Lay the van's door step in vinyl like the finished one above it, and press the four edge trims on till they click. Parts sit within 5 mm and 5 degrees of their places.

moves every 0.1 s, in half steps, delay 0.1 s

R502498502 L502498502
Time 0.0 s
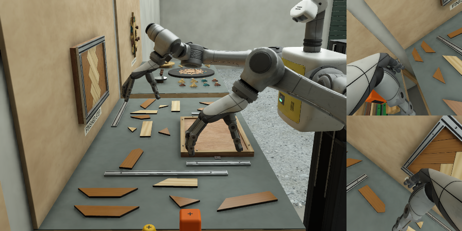C519 R470588560500600500400500494104t509490633i525612635m507613635r489613631e524560641 L526588441500600500600500506104t509510633i525388635m507387635r489387631e625571405

R502492502 L502492502
R502480502e499484496 L502480502e498482500
R503464504e500468498 L504462501e498466500
R503448504e500454498 L505448503e496450501
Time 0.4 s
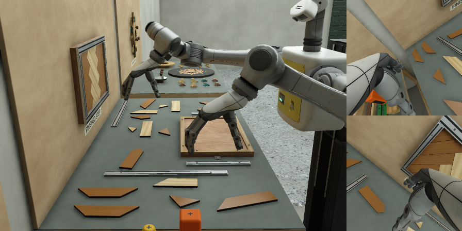C519 R469584560500600500400500494104t509490633i525612635m507613635r489613631e524557641 L525584441500600500600500506104t509510633i525388635m507387635r489387631e625567405

R505446503e497452494 L505446503e496446499
R502448502e499454496 L502448502e496448501
R502454502e497456494 L502454502e496452499
R502454502e497456496 L502454502e496452499
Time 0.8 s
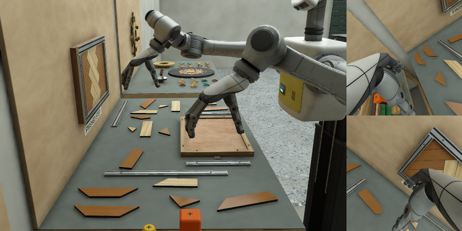C519 R470573560500600500400500494104t509490633i525612635m507613635r489613631e524547641 L526573441500600500600500506104t509510633i525388635m507387635r489387631e624557405

R502456502e500458498 L502454502e498454500
R502464502e500464498 L504462501e500460502
R502480502e500480498 L505480503
hold
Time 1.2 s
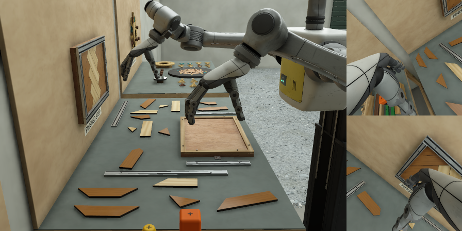C519 R470566560500600500400500494104t509490633i525612635m507613635r489613631e524539641 L526566441500600500600500506104t509510633i525388635m507387635r489387631e625549405

hold
hold
L502496502
hold
E513498
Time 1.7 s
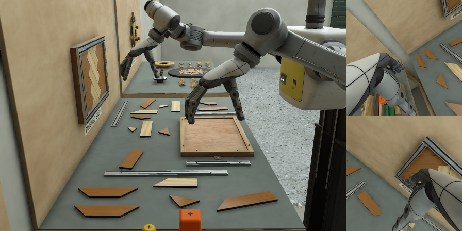C519 R469566560500600500400500494104t509490633i525612635m507613635r489613631e524539641 L525567441500600500600500506104t509510633i525388635m507387635r489387631e625550405

E534495
E553492
E555492
hold
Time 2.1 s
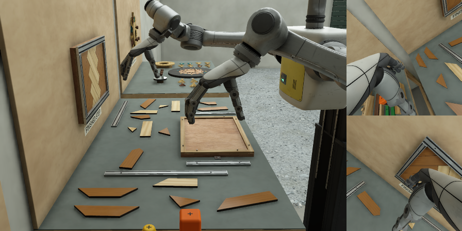C519 R469566560500600500400500494104t509490633i525612635m507613635r489613631e524539641 L525567441500600500600500506104t509510633i525388635m507387635r489387631e625550405

hold
hold
hold
hold
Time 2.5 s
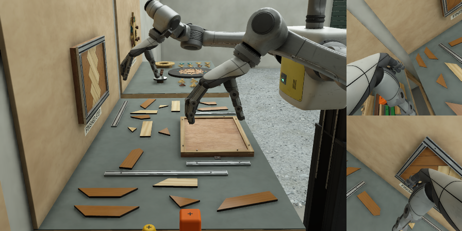C519 R469566560500600500400500494104t509490633i525612635m507613635r489613631e524539641 L526567441500600500600500506104t509510633i525388635m507387635r489387631e625550405

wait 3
R506502501496500500500
R511506495490502495500
R515512487483504490500e500510502
R522518478475506485500e500514504
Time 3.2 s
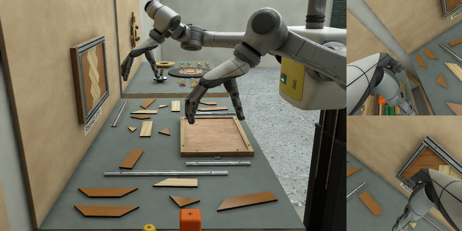C519 R471567558503600496400502495104t509490633i525612635m507613635r489613631e524541641 L526567441500600500600500506104t509510633i525388635m507387635r489387631e625550405

R531520473468510481500e501518510
R540520466460514474500e503524510
R544518460453518465500e505532515
R550516457446522458500e506538517
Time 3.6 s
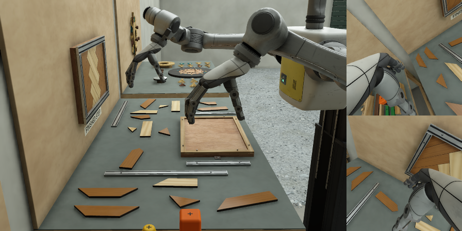C519 R478572551517594472402518501104t509490633i525612635m507613635r489613631e525545644 L525566441500600500600500506104t509510633i525388635m507387635r489387631e625550405

R553508455441530450500e508542519
R553496455438536440500e510542521
R550484459435542427500e512544523
R542470466432546417500e515548528
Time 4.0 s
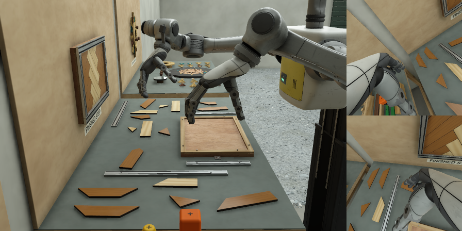C519 R489571539537563432417555506104t509490633i525612635m507613635r489613631e527553649 L526567441500600500600500506104t509510633i525388635m507387635r489387631e625550405

R528458477431552405500e519554530
R509450491432556393500e521558528
R487448505435560381500e525558531
R466452523437560369500e529558533
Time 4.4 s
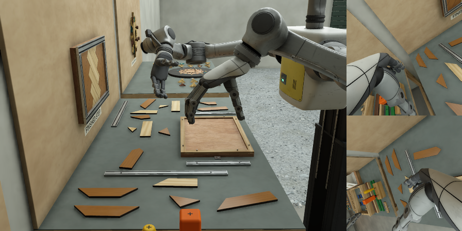C519 R493560533526499403474596492104t509490633i525612635m507613635r489613631e531563656 L526566441500600500600500506104t509510633i525388635m507387635r489387631e625550405

R444460541436560359500e533560533
R424470559434558353500e535560534
R410480574433556349500e537554534
R405486585430556352500e537546534
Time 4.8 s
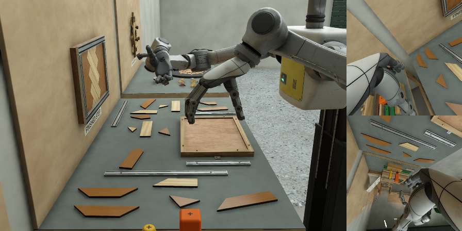C519 R477551542460464416553566447104t509490633i525612635m506613635r489613631e537573663 L526567441500600500600500506104t509510633i525388635m507387635r489387631e625550405

R413484588432554371500e533532533
R434480580440552396500e527518531
R457478572452550417500
R477478566461548432500
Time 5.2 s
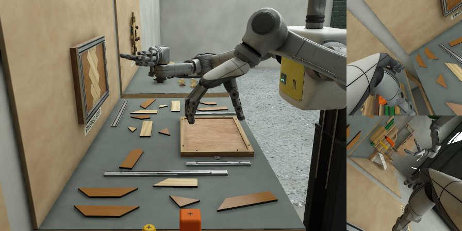C519 R458549559413494451549483415104t509490633i525612635m506613635r489613631e543576671 L525567441500600500600500506104t509510633i525388635m507387635r489387631e625550405

R490488565468546439500e516500522
R497506568472544441500e516500520
R502528577476544437500e518500522
R510552583478546436500e522504524
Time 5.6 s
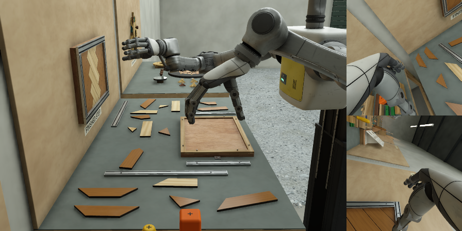C519 R455550574407529478506451413104t509490633i525612635m506613635r489613631e547575676 L526567441500600500600500506104t509510633i525388635m507387635r489387631e625550405

R517574590479546432500e524506524
R525588593481546432500e526510525
R533598592483546432500e528510525
R543600589486544434500e528512523
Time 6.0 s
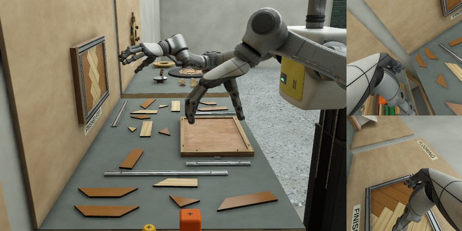C519 R459568593427568498455450427104t509490633i525612635m506613635r489613631e552577682 L526567441500600500600500506104t509510633i525388635m507387635r489387631e625550405

R552596586488542437500e528510521
R557588578492540443500e524508518
R558578568495536449500e523508516
R558568560498532456500e521510514
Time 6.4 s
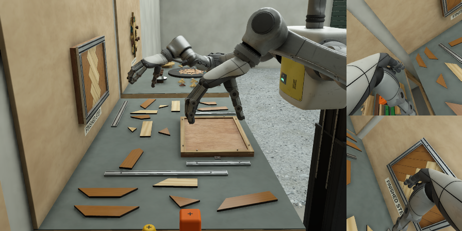C519 R470589609463593508419472449104t509490633i525612635m506613635r489613631e559580686 L526567441500600500600500506104t509510633i525388635m507387635r489387631e625550405

R555552552500528462500e517504512
R548542541501522468500e511502509
R539528530500516476500e508502505
R528520521502512484500
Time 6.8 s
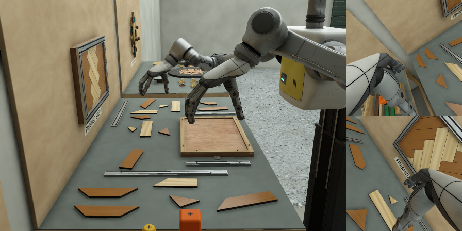C519 R481600619490599511407494465104t509490633i525612635m506613635r489613631e562581689 L526567441500600500600500506104t509510633i525388635m507387635r489387631e625550405

R517510514501508490500
hold
hold
hold
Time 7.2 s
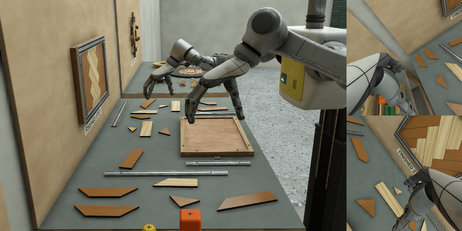C519 R484602621496599512405500469104t509490633i525612635m506613635r489613631e563581689 L526567441500600500600500506104t509510633i525388635m507387635r489387631e625550405

hold
R502498502
R504496502
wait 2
R502498502
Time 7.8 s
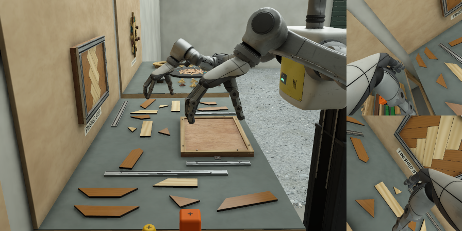C519 R485602622496599512405500469104t509490633i525612635m506613635r489613631e563580690 L526567441500600500600500506104t509510633i525388635m507387635r489387631e625550405

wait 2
Li499500500m500507500r500502500
Li496500500m499528494r499521500
Li493500500m499554474r499555485
Li493500500m500555451r500563458
Lm501533457r501544444
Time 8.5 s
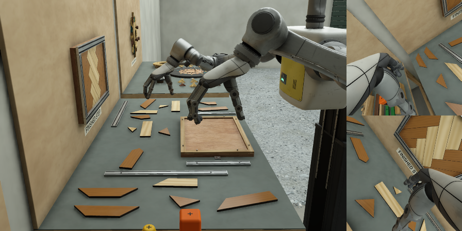C519 R485602622496599512405500469104t509490633i525612635m506613635r489613631e563580690 L526567441500600500600500506084t509510633i520388635m506432619r487428625e625550405

Lm501511473r502515457
Lm501502490
Lm500501495
Lr500500498
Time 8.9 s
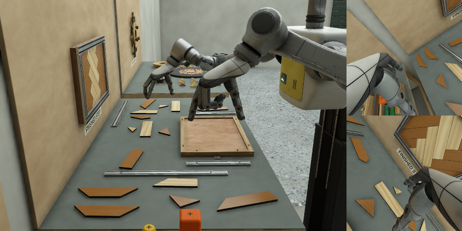C519 R485602622496599512405500469104t509490633i525612635m506613635r489613631e563580690 L526567441500600500600500506074t509510633i517388634m507453582r489456573e625550405

Ri499500500m500498500
Ri497500500m499479498r499489501
Ri494500500m498453484r499455493
Ri493500500m500442458r500437468
